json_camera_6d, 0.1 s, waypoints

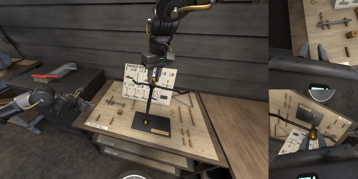R 85 -43 401, -1 75 66, -93 24 -28, 27. L -315 112 655, 25 24 94, 83 45 -33, 32. Base. Head 0 41. Camera 1395, 0 -75 -66
{"right": {"position": [0.085, -0.043, 0.401], "rotation": [0.372, 0.613, -0.697, -0.928, 0.240, -0.285], "gripper": 0.027}, "left": {"position": [-0.315, 0.112, 0.655], "rotation": [0.503, -0.860, 0.083, 0.828, 0.452, -0.333], "gripper": 0.032}, "base": [0.000, 0.000, 0.000], "head": [-0.001, 0.719]}

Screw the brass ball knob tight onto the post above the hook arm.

{"right": {"position": [0.085, -0.043, 0.402], "rotation": [0.785, 0.409, -0.465, -0.619, 0.512, -0.596], "gripper": 0.037}, "left": {"position": [-0.315, 0.112, 0.656], "rotation": [0.503, -0.862, 0.072, 0.825, 0.453, -0.338], "gripper": 0.032}, "base": [0.000, 0.000, -0.001], "head": [0.002, 0.719]}
